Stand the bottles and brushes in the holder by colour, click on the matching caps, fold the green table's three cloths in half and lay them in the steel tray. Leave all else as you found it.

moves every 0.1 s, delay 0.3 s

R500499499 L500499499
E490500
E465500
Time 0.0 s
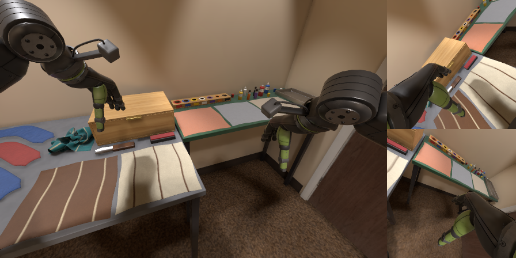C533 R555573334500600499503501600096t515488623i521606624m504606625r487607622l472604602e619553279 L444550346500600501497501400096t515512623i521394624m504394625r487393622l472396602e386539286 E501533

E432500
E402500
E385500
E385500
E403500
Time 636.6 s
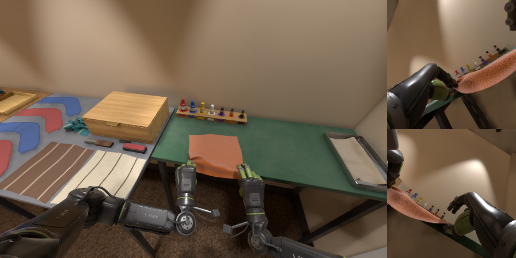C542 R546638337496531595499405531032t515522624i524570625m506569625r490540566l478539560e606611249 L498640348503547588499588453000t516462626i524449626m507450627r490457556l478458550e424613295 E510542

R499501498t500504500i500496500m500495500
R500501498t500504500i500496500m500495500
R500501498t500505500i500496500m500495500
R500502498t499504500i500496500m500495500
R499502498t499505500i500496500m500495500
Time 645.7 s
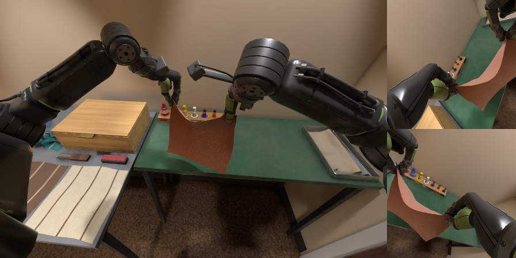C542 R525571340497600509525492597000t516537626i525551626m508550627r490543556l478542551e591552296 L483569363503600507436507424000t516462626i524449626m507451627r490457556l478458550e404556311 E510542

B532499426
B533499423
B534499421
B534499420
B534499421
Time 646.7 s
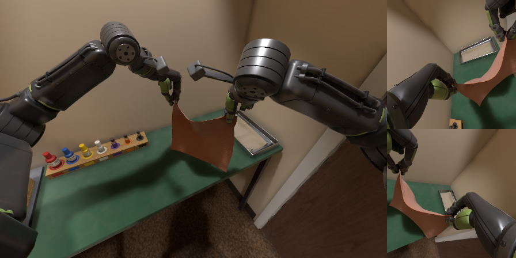C543 R525571339497600509525493597000t515537626i525551626m508550627r490543556l478542551e591552296 L483569362503600506436507424000t516459625i524449626m506455624r490457556l478458550e404556311 E510542

B526500441
B523500447
B520500454
B516500461
B513500470
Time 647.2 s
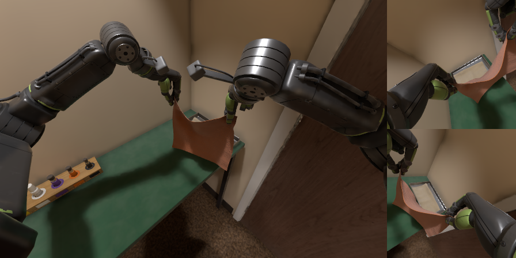C543 R525571339497600509525493597000t515538626i525550625m508550627r490543556l478542551e591552296 L483569362503600506436507424000t516459625i524449626m506455624r490457556l478458550e403556311 E510542

B509500479
B506500487
hold
hold
hold
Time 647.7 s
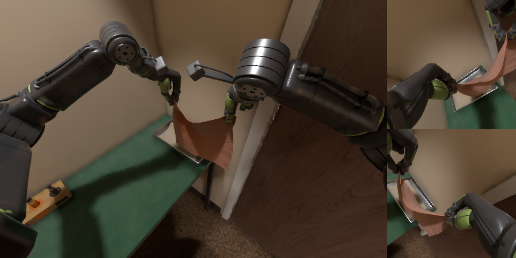C543 R525571339497600509525493597000t515538626i525550625m508550627r490543556l478542551e591552295 L483569362503600506436507424000t516459625i524449626m506455624r490457556l478458550e403556310 E510542

hold
hold
hold
hold
hold
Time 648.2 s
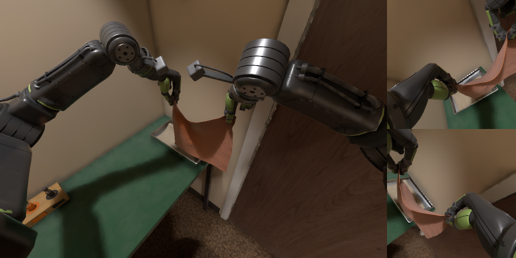C542 R525571339497600509525492597000t515538626i525550625m508550627r490543556l478542551e591552296 L483569362503600507436507424000t516459625i524449626m506455624r490457556l478458550e403556311 E510542

hold
hold
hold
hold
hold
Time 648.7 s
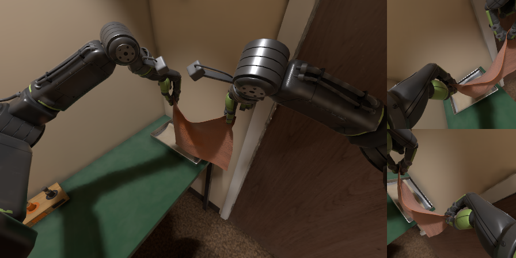C542 R525571340497600509525492597000t515538626i525550625m508550627r490543556l478542551e591552296 L483569362503600507436507424000t516459625i524449626m506455624r490457556l478458550e403556311 E510542

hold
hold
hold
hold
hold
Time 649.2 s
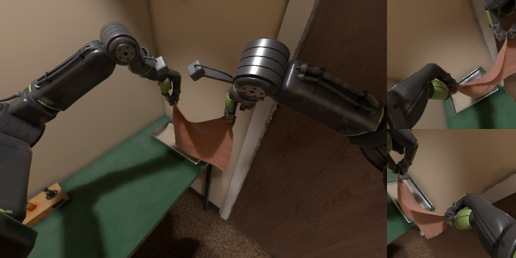C542 R525571340497600509525492597000t515538626i525550625m508550627r490543556l478542551e591552296 L483569362503600507436507424000t516459625i524449626m506455624r490457556l478458550e403556311 E510542

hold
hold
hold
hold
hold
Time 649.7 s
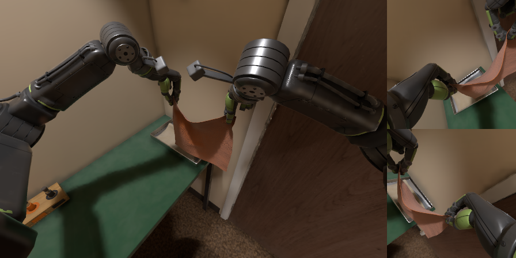C542 R525571340497600509525492597000t515538626i525550625m508550627r490543556l478542551e591552296 L483569362503600507436507424000t516459625i524449626m506455624r490457556l478458550e403556311 E510542

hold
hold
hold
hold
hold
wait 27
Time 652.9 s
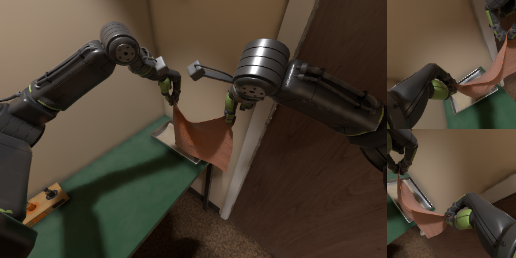C542 R525571340497600509525492597000t515538626i525550625m508550627r490543556l478542551e591552296 L483569362503600507436507424000t516459625i524449626m506455624r490457556l478458550e403556311 E510542

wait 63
R497499500500501500500 L498499501500501500500
R493499501500502500500e493493503 L494499505500502500500
R490499503500504500500e491485503 L491499508500503500500
R488499504500505501500e489482503 L489499509500505500500
R486498505500505501500e488482503 L489499510499505500500
R486498505499505501500e486481503 L489498511500505500500
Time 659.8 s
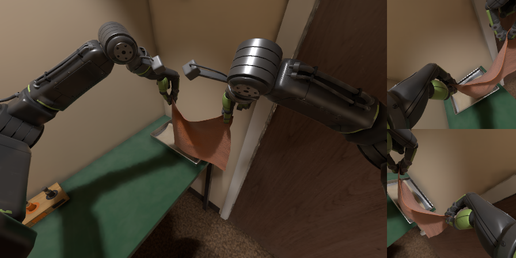C542 R523571340497600508527493596000t515538626i525550625m508550627r490543556l478542551e589551297 L481569364503600506434507425000t516459625i524449626m506455624r490457556l478458550e403556311 E510542

R487499505499505500500e484482503 L489499511500505501500
R487499504500505500500e485483502 L488499510500504501500
R487499504500505501500e485483501 L489499510500504500500
R487498505500504501500e484484501 L489499510500505500500
R487499505500504501500e484484500 L489498510500505500500
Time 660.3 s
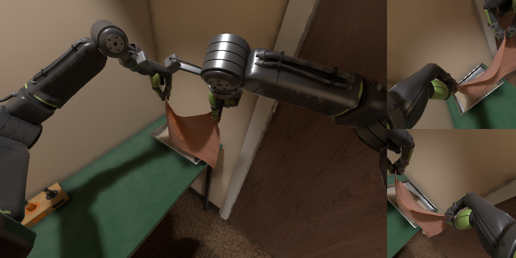C542 R515571344497600507536494593000t515538626i525550625m508550627r490543556l478542551e582540298 L474569371503600505427506432000t516458625i524449626m506455624r490457556l478458550e402557310 E510542

R488500506500503501500e484486500 L489499511499504500500
R490501508e485488500 L490500511
R491501510e486494501 L491501512500501501500
R491502510499500500500e487499502 L491502511
R491502509e486503504 L491502511
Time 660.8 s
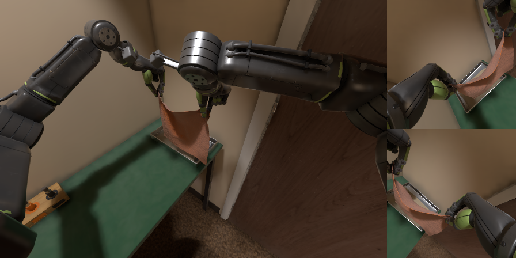C542 R508571347497600507543495590000t515538626i525550625m508550627r490543556l478542551e573531298 L468570377504600504422505438000t516458625i524449626m506455624r490457556l478458550e403557310 E510542

R490501509500500501500 L491502511
R491502509 L491503511
R492502509 L491502510500499501500
R493501507 L493501508
R496500505 L495500505
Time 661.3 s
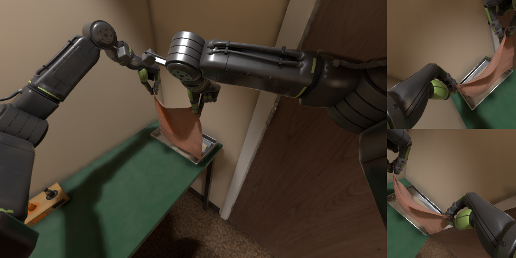C543 R502573353496600506543496590000t515538626i525550625m508550627r490543556l478542551e566530300 L462572384503600503422504438000t516458625i524449626m506455624r490457556l478458550e405557312 E510542

R497500503 L497499503500500500500
L499499501
hold
hold
hold
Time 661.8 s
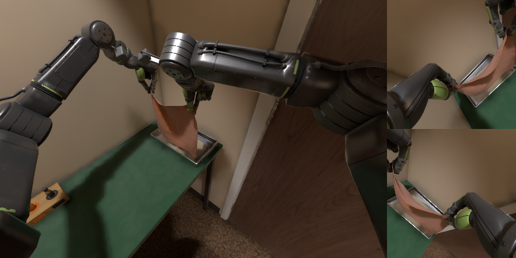C543 R499574357496600506543496590000t515538626i525550625m508550627r490543556l478542551e561532300 L458573388502600503422504438000t516458625i524449626m506455624r490457556l478458550e407556313 E510542

R501499499
hold
hold
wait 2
L501498499
hold
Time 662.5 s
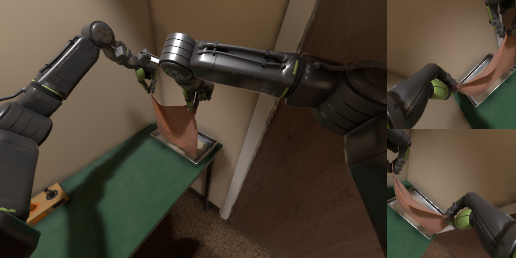C543 R499574357496600506543496590000t515538626i525550625m508550627r490543556l478542551e561532301 L458573389502600503422504438000t516458625i524449626m506455624r490457556l478458550e407556313 E510542

hold
hold
hold
hold
hold
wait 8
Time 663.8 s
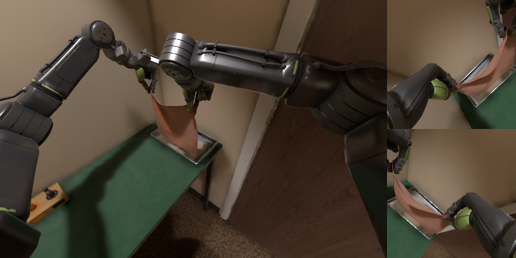C543 R499574357496600506543496590000t515538626i525550625m508550627r490543556l478542551e561532301 L458573389502600503422504438000t516458625i524449626m506455624r490457556l478458550e407556313 E510542

hold
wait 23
R501502499 L500502498
R500506500 L499505498
R500509501 L498509498500501501500
R500511502 L498511499
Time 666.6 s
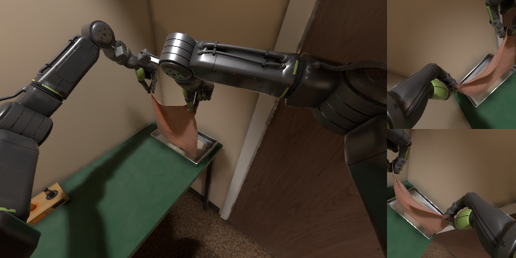C543 R499574357496600506543496590000t515538626i525550625m508550627r490543556l478542551e561532301 L458573389502600503422504438000t516458625i524449626m506455624r490457556l478458550e407556313 E510542

R501512502 L500512500500500500500
R502511502 L503511502501500499500
R504510503501500499500 L505509504
R506510505502500499500 L507508506502500499500
R507509506503500499500 L507508507502500498500
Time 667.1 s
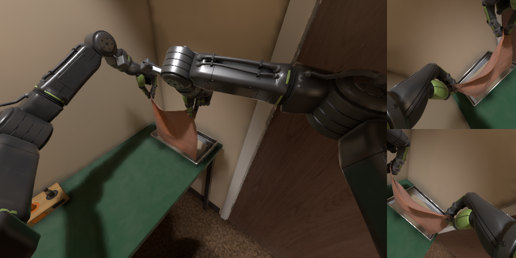C543 R498581359496600506543496590000t515538626i525550625m508550627r490543556l478542551e561535301 L458579389502600503422503438000t516458625i524449626m506455624r490457556l478458550e406559312 E510542

R507508506503500499500 L507508507502500498500
R507508506502500498500e500502500 L507508506502500499500
R507508506502500498500 L507508506503500499500
R507507506503500498500 L507508506503500498500
R507508506503501498500 L507507506503500498500
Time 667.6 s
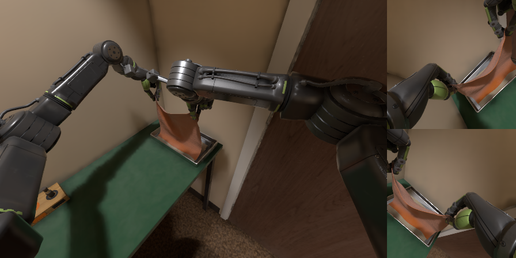C543 R501586362498600510543492590000t515538626i525550625m508550627r490543556l478542551e562538302 L461585393505600506422508438000t516458625i524449626m506455624r490457556l478458550e408562313 E510542

R507509506502500498500 L507508507503500498500
R506508507502500499500 L507508507502500498500
R507508507503500499500 L507508506502500498500
R507508506503500498500 L506508506503499498500
R506508505503500498500 L506508505503500498500
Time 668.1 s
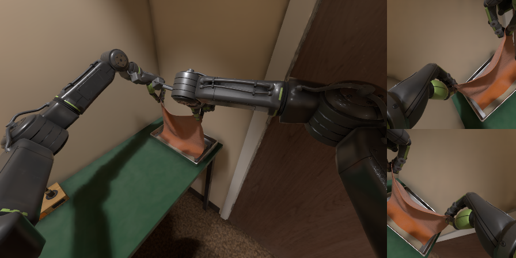C543 R505591367502599514542487590000t515538626i525550625m508550627r490543556l478542551e563540302 L464590398508599511422513439000t516458625i524449626m506455624r490457556l478458550e410565314 E510542

R506508506503500498500 L507508505503500498500
R507509506503500498500 L507509506503500498500
R507508506503500498500 L506509506503500498500
R506508506503500498500 L507508506504500498500
R506508506503500498500 L507508506504500498500
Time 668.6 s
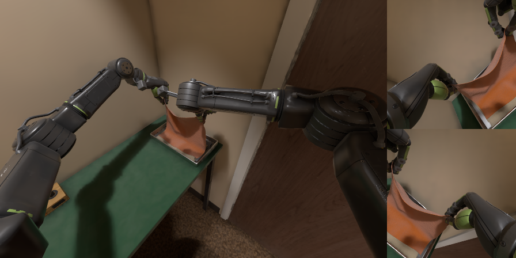C543 R508596371506598519542480589000t515538626i525550625m508550627r490543556l478542551e563543303 L468595402512598516423519439000t516458625i524449626m506455624r490457556l478458550e413569315 E510542

R507508506503500498500 L507508507503500498500
R507508507503500498500e497504501 L507507507503500498500
R507508507503500498500e496503501 L507508506503500498500
R507507506503500498500 L506508506503500498500
R506507505503500498500 L506507505503500498500
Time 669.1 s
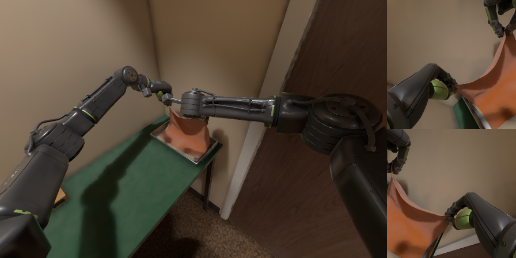C543 R511602375510597524541474587000t515538626i525550625m508550627r490543556l478542551e563546303 L471600407516596521424526441000t516458625i524449626m506455624r490457556l478458550e416573315 E510542

R506505504503500498500 L506505504503500498500
R505504503502500498500 L504504503
R503502502502500499500 L503502501501500499500
R501501500 L502500500501500499500
hold
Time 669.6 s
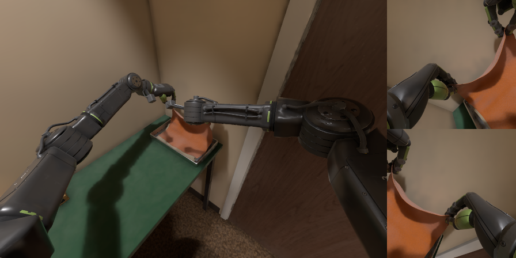C543 R514606379514595529540468586000t515538626i525550625m508550627r490543556l478542551e562548304 L474605411520595526425532442000t516458625i524449626m506455624r490457556l478458550e419576316 E510542

hold
L501498498
hold
hold
hold
hold
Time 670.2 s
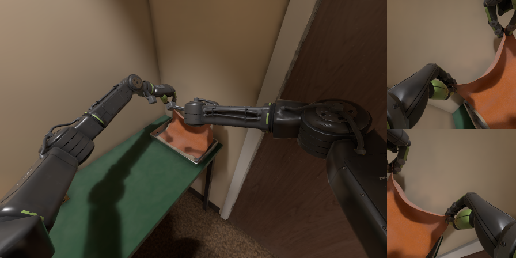C543 R515607380514594530539467586000t515538626i525550625m508550627r490543556l478542551e562549304 L475605411521594527425533443000t516458625i524449626m506455624r490457556l478458550e420577316 E510542

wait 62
R502501500501500499500 L502501500501500499500
R504503502e499509501 L503503502502500499500
R505506503502500498500e500513501 L504506503503499498500e504502501
R507508504504501498500e499514501 L504508504504499497500
R505509503504501498500e498514501 L503510503503500498500
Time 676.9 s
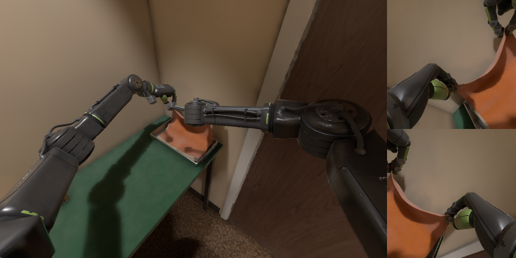C543 R515607380515594531539466585000t515538626i525550625m508550627r490543556l478542551e562549304 L475606412521594527425534443000t516458625i524449626m506455624r490457556l478458550e421577316 E510542

R504510502502500498500e498515500 L504510502502500498500e506503501
R503510502502500498500e498515500 L504510501502500499500e508507500
R503511501502500499500e498516500 L502510501502500499500
R501512500e498516499 L502511499
R501511499e498513499 L500510498
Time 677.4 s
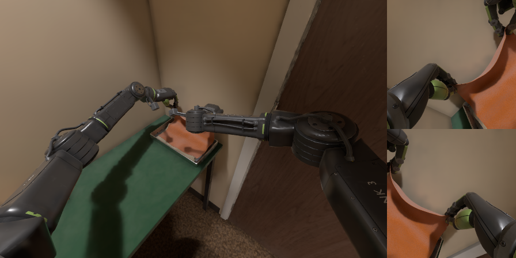C543 R517612382518592535538461584000t515538626i525550625m508550627r490543556l478542551e562556304 L477611414525592532427539444000t516458625i524449626m506455624r490457556l478458550e422579316 E510542

R499510497499500501500e498512499 L500510496499500501500
R499511495498500502500e500512499 L498512495497500503500
R498510495497500503500e499511499 L497508495497500503500
R498509495496500503500 L498508494496500503500
R497508494495500504500 L497508493496500504500
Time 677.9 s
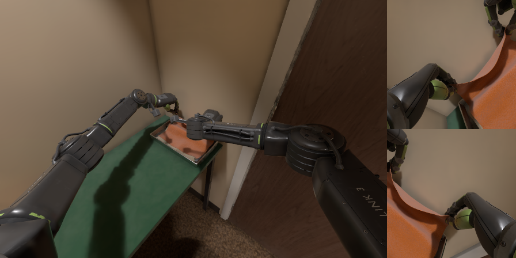C543 R517619383519592535538460583000t515538626i525550625m508550627r490543556l478542551e562564303 L477618415525591532427540444000t516458625i524449626m506455624r490457556l478458550e425583315 E510542

R496507493495500504500 L497506493495500504500
R497505494495500504500 L496505493495500504500
R497505493495500504500 L496504492495500504500
R497504493495500504500 L496503492495500504500
R496503493495499504500 L496502492495500504500
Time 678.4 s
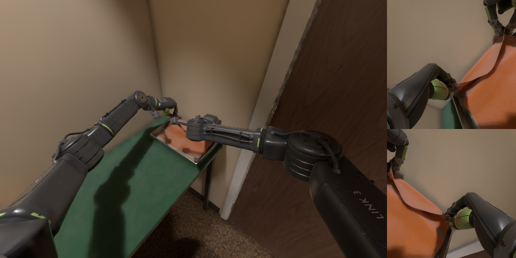C543 R515625380513595528541469586000t515538626i525550625m508550627r490543556l478542551e562568303 L475623412519595525425531442000t516458625i524449626m506455624r490457556l478458550e425582316 E510542

R496503492495500504500 L496502492495500504500
R495502492495500504500 L496501492495500504500
R495502492495500504500 L496501491495500504500
R495501491496500504500 L495501491495500504500
R494501490496500504500 L494500490496500504500
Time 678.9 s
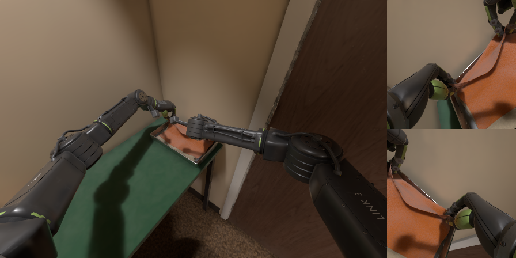C543 R513628376506598518542481589000t515538626i525550625m508550627r490543556l478542551e563569303 L472626408512598516423519439000t516458625i524449626m506455624r490457556l478458550e424581316 E510542

R494501490496500503500 L493500489496500503500
R493501489496500502500 L493501489497500503500
R493501489498500502500e497499501 L494501489498500502500
R494501490 L494500489
R496501492500500500500 L495500490
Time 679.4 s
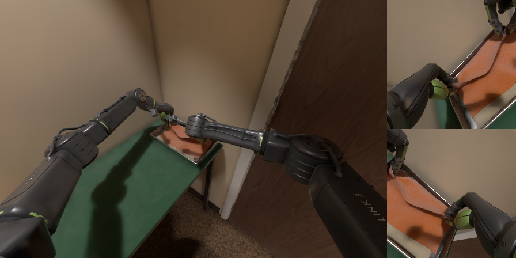C543 R509629372499600510544492590000t515538626i525550625m508550627r490543556l478542551e563570303 L468628404505600507422508438000t516458625i524449626m506455624r490457556l478458550e422579316 E510542

R496500493 L497500493500500499500
R498500495 L498500495
R500500497501500500500
hold
hold
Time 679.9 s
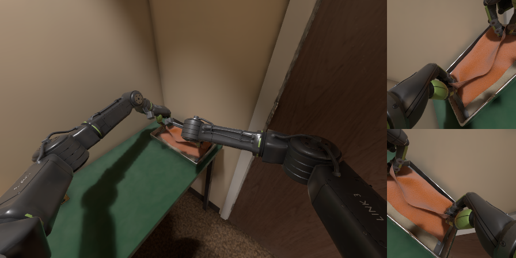C543 R505630367498600508543494590000t515538626i525550625m508550627r490543556l478542551e563570303 L465629399504600505422506438000t516458624i524449626m506455624r490457556l478458550e416581313 E510542

hold
hold
hold
hold
hold
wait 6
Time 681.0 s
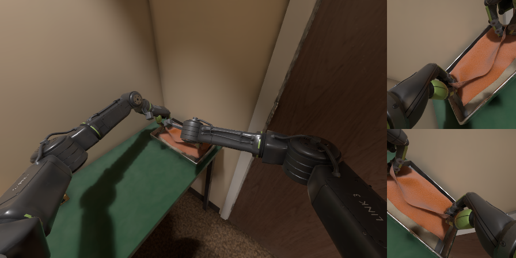C543 R505630367498600509543493590000t515538626i525550625m508550627r490543556l478542551e563570303 L464629399504600505422507438000t516458624i524449626m506455624r490457556l478458550e416581313 E510542

hold
hold
hold
hold
hold
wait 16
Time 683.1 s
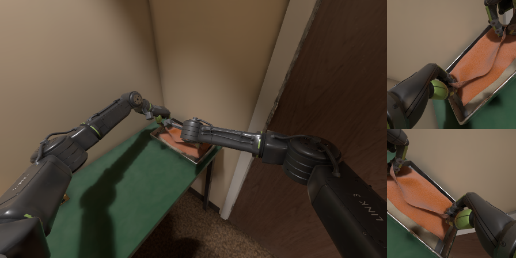C543 R505630367498600509543493590000t515538626i525550625m508550627r490543556l478542551e563570303 L464629399504600505422507438000t516458624i524449626m506455624r490457556l478458550e416581313 E510542

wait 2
R500499498 L500499498501500500500
R499500497500500499500 L498499497
R498501495 L497500496501500500500
R498501494501499499500 L496500495501500499500
R499501494 L496501495501500499500
R499501495502500499500 L497501495502500499500
R499502496 L498501495502500499500
R498502496501500499500e496507499 L497501495502500499500
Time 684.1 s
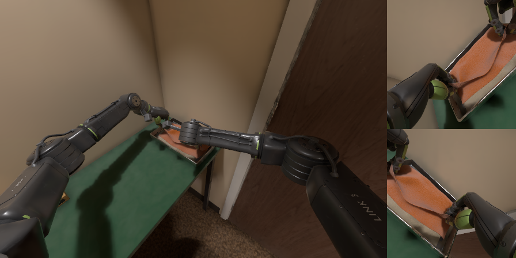C543 R504631365499600509543492590000t515538626i525550625m508550627r490543556l478542551e562571303 L463630398505600507422508438000t516458625i524449626m506455624r490457556l478458550e413582311 E510542

R499501497501500499500e497509498 L498501496
R499500497501500499500e498508498 L500500497501500499500
L501499498
hold
hold
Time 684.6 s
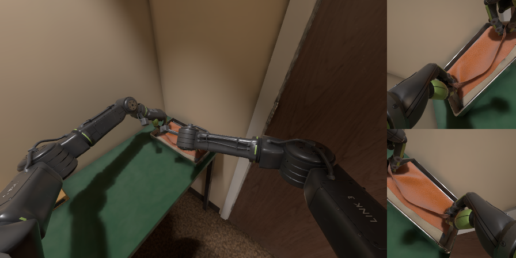C543 R503632364501599511543489590000t515538626i525550625m508550627r490543556l478542551e562574302 L461631396507599510422511438000t516458625i524449626m506455624r490457556l478458550e410584308 E510542

hold
hold
hold
hold
hold
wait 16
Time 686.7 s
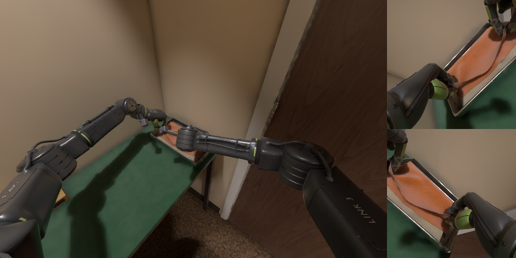C543 R503632364501599512543489590000t515538626i525550625m508550627r490543556l478542551e561574302 L461631396507599510422512438000t516458625i524449626m506455624r490457556l478458550e409584308 E510542

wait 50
Rt501516495m497491496 Lt500488496m499503499l500500501
Rt500509497i499499500m498498497r500499502l501499502 Lt500495498i499501499m500496500r500501502l501501503
Rt500498498i500508500m499508498r500498506l501497504 Lt499505499i500492500m500487501r500502506
Rt499492499i500514501m500514499l501498507 Lt499511500i501486501m501484502r500502509l500501505
Rt499490499i500515500m500514500r500499507 Lt499513500i499489499m500485501l500501504
Rt499492500i499507499m500508500l500500504 Li499494500m500492500
Rt500497500i499501499m500502500r500499503 Lt500503500r500500502l500500502
Ll500500502
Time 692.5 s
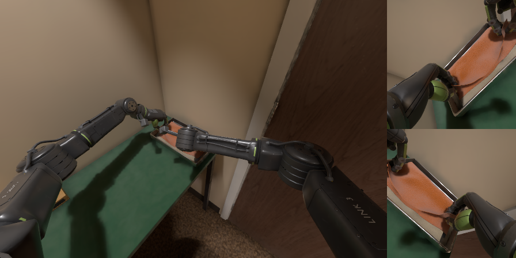C543 R503632364501599512543489590004t516537624i524557626m507556625r490541561l479539555e561574302 L461631396507599510422512438003t516462624i525442626m506445625r490459561l478459554e409584308 E510542

Ri500499500r500500501 L500498498
R500497498 L500497498
R499496497 L499495497
R498494495 L498493495l501501501
R498493494e499504499 L497493494
